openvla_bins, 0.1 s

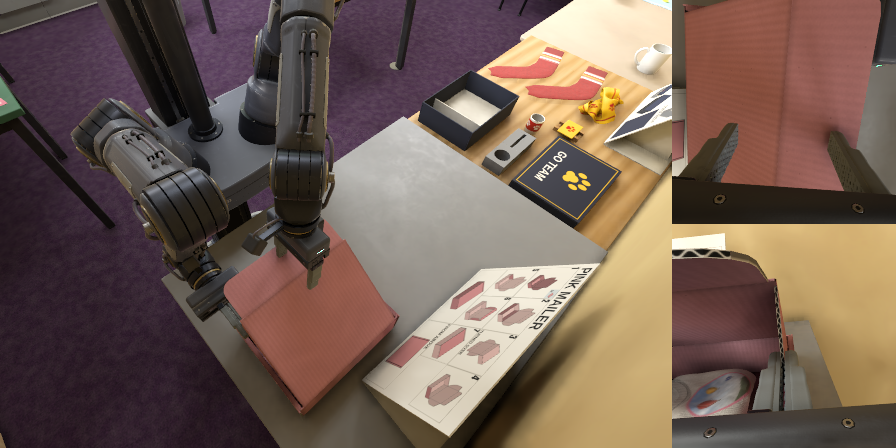R -176 207 693, 66 68 -31, -74 55 -37, 2. L -73 78 657, -10 65 76, -67 -60 43, 80. Base. Camera 832, 2 -55 -83

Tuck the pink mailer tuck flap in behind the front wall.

128 128 128 128 128 128 0 127 129 131 128 128 128 186 128 128 128
